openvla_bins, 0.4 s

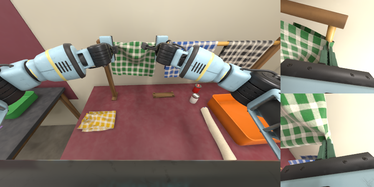R 96 -273 537, -3 -58 82, -1 -82 -58, 3. L -154 -267 531, 0 -57 82, 0 -82 -57, 3. Base. Head 0 45. Camera 1430, 0 -71 -70

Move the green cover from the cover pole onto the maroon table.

127 129 126 126 128 128 12 128 129 126 127 128 128 13 128 128 128 128 128
